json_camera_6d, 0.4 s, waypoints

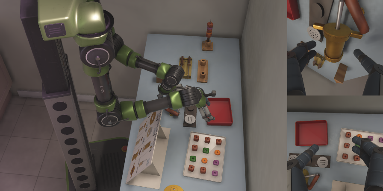R 308 72 1843, 53 54 66, 1 77 -64, 74, tips 0 -46 145, 12 45 147, -12 45 146. L 152 -3 2043, 32 29 91, -90 38 20, 83, tips 0 51 145, 12 -49 146, -12 -50 147. Base. Camera 2409, -3 -64 -76
{"right": {"position": [0.308, 0.072, 1.843], "rotation": [0.850, -0.347, -0.396, 0.013, 0.766, -0.643], "gripper": 0.074, "thumb": [0.000, -0.046, 0.145], "index": [0.012, 0.045, 0.147], "middle": [-0.012, 0.045, 0.146]}, "left": {"position": [0.152, -0.003, 2.043], "rotation": [0.286, 0.881, -0.378, -0.905, 0.378, 0.196], "gripper": 0.083, "thumb": [0.000, 0.051, 0.145], "index": [0.012, -0.049, 0.146], "middle": [-0.012, -0.050, 0.147]}, "base": [0.000, 0.000, 0.000]}

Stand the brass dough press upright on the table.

{"right": {"position": [0.308, 0.072, 1.843], "rotation": [0.850, -0.347, -0.396, 0.013, 0.766, -0.643], "gripper": 0.074, "thumb": [0.000, -0.046, 0.145], "index": [0.012, 0.045, 0.147], "middle": [-0.012, 0.046, 0.146]}, "left": {"position": [0.152, -0.005, 2.048], "rotation": [0.284, 0.897, -0.340, -0.905, 0.368, 0.215], "gripper": 0.083, "thumb": [0.000, 0.052, 0.145], "index": [0.012, -0.049, 0.146], "middle": [-0.012, -0.050, 0.147]}, "base": [0.000, 0.000, 0.000]}
